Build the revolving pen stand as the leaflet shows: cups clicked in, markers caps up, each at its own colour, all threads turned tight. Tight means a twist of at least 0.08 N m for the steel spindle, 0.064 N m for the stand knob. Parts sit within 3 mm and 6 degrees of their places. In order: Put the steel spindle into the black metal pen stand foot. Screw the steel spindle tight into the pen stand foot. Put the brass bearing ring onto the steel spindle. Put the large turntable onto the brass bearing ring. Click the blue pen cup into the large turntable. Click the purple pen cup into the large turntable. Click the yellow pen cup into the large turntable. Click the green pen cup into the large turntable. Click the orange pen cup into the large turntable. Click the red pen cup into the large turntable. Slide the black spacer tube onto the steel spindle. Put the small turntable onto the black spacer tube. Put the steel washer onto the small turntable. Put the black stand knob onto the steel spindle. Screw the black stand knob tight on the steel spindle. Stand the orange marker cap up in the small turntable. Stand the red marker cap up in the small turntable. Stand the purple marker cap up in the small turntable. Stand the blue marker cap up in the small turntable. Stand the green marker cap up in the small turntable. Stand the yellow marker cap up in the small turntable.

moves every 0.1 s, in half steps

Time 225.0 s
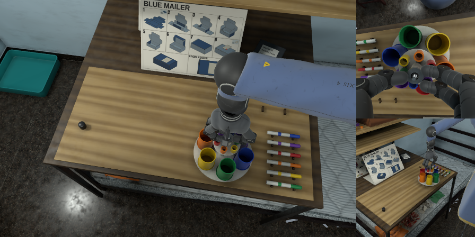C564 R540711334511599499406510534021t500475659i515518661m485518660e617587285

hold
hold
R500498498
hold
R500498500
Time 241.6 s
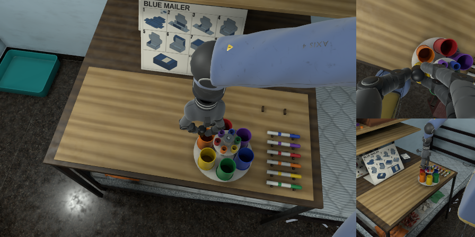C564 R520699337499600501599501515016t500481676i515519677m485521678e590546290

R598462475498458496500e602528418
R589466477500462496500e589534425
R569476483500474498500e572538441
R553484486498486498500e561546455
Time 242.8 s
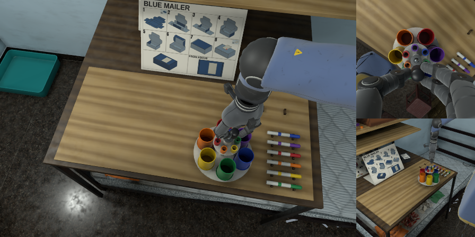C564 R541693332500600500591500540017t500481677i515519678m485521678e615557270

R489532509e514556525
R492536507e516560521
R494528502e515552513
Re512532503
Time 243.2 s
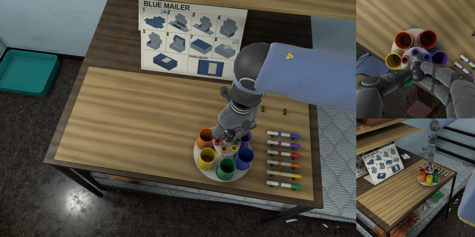C564 R539701334500600500591500540017t500481677i515519677m485521678e617568275

hold
R498496496
hold
hold
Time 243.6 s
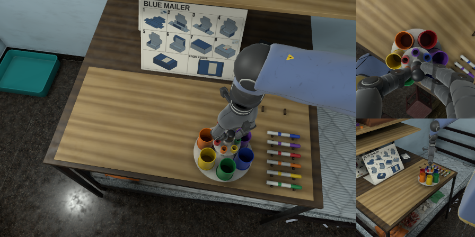C564 R539701334500600500591500540017t500481677i515519677m485521678e618569275

R496498498500500498500e504516504
R496500498e508524503
R496502500e510526501
R498504498e510528501
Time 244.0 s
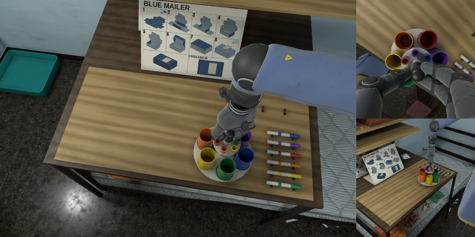C564 R539702334500600500591500541017t500481677i515519677m485521678e619572276

R498506498e510528501
R498506498e512528499
R498508498e512530499
R498508498e510528499
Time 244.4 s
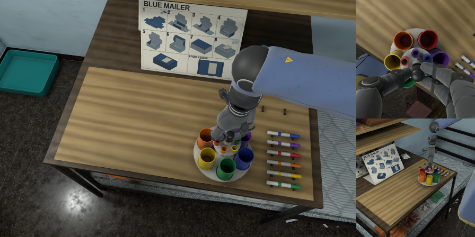C564 R539703334500600500591500541016t500481677i515519677m485521677e620577276

R498496498t500509497i500494499m500493498e502502498
Rm500492498
Rt500509496i500493498
Ri500494498
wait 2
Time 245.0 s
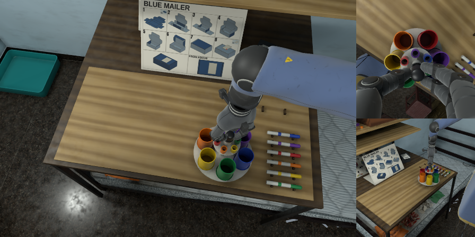C564 R539703334500600500591500540016t500481676i515519678m485521678e620577276

R496498498500538500500
R496498500500578500500
R498498500500592500500t500510496i500493497e504510500
R498498500500594500500t500511496m500491497
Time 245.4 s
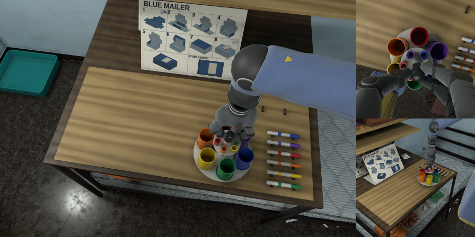C564 R539703335501600500600499495016t500481676i515519678m485521678e620578276

R498498500500594500500
R498498500500594500500e508510495
R498496500502592500500i500492498
R498496500502592500500
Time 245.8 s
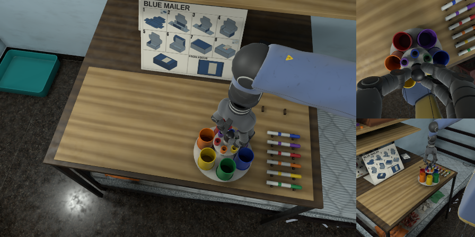C564 R539703335501600499572499430016t500481676i515519677m485521678e621580276

R500498498500594500500e508514495
R500498498500592500500
R498498498500592500500e508514495
R498498498500594502500
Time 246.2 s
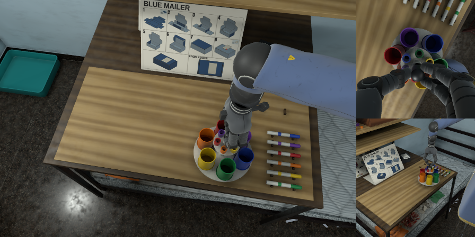C564 R540703335500600499508499400016t500481676i515519678m485521678e622582276

R498498498500592500500e510512493
R498498498500592500500
R498498498502592500500e509512491
R498498496502594500500
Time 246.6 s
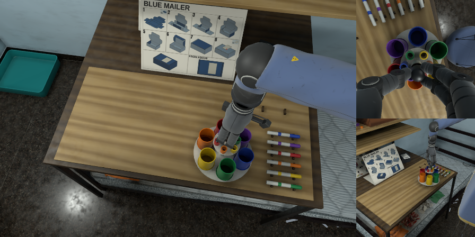C564 R541703335500600499441499419016t500481676i515519678m485521678e623584275

R498498496500594500500e508510493
R496498498500592500500
R496498498500592500500e510512493
R496498496502594502500
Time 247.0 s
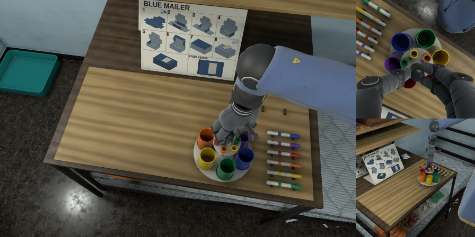C564 R541703334500600499403499478016t500481676i515519678m485520677e624586274

R496498496502594500500e509510491
R496498498500594500500
R496498498500592500500e506508496
R496498498500592500500
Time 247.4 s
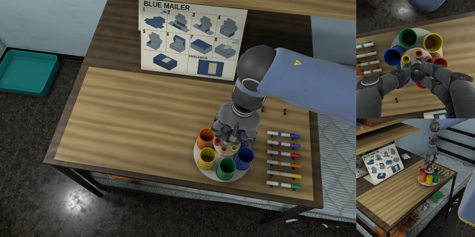C564 R541703334500600500412500547016t500481676i515518678m485520677e625587274

R494498498500594500500e502508500
R494498498500594500500
R494498498502592500500e504508498
R496498498502576500500
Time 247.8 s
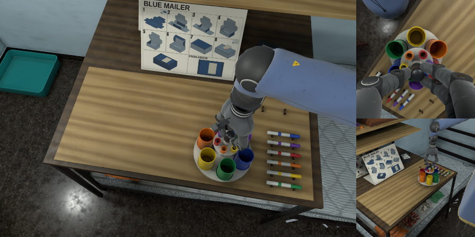C564 R540703333500600500464500593016t500481676i515518678m485520677e625588274

R498498500500538500500
R498498500
hold
hold
